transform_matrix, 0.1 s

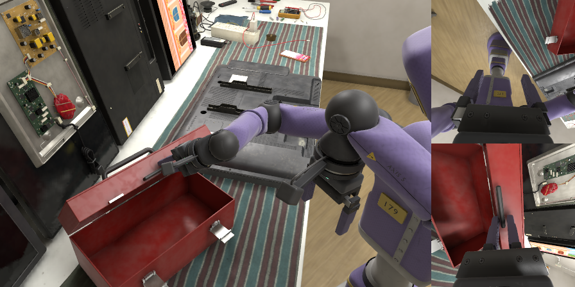R 450 -381 309, 53 -61 -59, 17 -60 78, 14. L 328 -12 456, 0 0 -100, 0 -100 0, 68. Camera 668 237 890, -39 -68 -62, -87 49 1
right matrix: 0.832 0.170 0.529 0.450 0.512 -0.602 -0.612 -0.381 0.215 0.780 -0.588 0.309; gripper: 0.014
left matrix: 1.000 0.002 -0.002 0.328 0.002 -1.000 0.002 -0.012 -0.002 -0.002 -1.000 0.456; gripper: 0.068

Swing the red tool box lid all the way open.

right matrix: 0.827 0.195 0.527 0.461 0.500 -0.682 -0.533 -0.423 0.255 0.705 -0.662 0.335
left matrix: 1.000 0.002 -0.001 0.328 0.002 -1.000 0.001 -0.012 -0.001 -0.001 -1.000 0.456
